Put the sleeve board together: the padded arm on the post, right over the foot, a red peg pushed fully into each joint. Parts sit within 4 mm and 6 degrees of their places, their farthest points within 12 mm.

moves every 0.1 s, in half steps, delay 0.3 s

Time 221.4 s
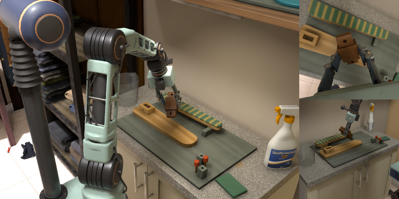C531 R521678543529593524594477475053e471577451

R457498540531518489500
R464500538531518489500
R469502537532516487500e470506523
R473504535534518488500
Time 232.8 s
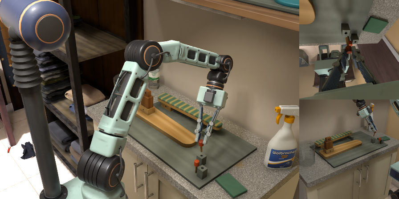C531 R546681489477583449588496452017e495596478

R430506562528508479500
R430508562528506479500
R430510562528506479500
R430512562528508479500
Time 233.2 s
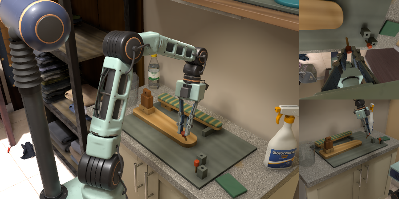C531 R530682503489594469584492446017e481585468

R431516561528508479500
R431518561528508479500
R431522561528508479500
R433524562528508479500
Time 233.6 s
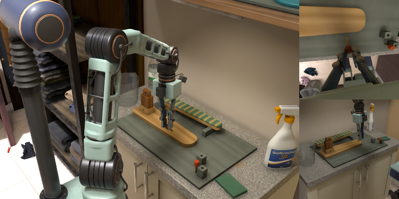C531 R515685517505599490579490440017e471579456

R433526562530508477500
R433530562530508477500
R433532562528508479500
R432532564528508479500e449512537
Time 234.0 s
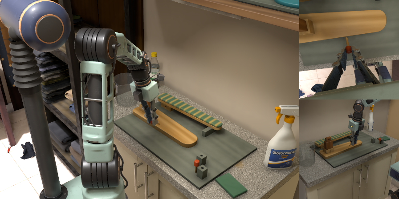C531 R499690531521597511574491433017e465577450

R431532561530508477500
R434532561530508477500
R455524556528508479500
R478516549527506481500
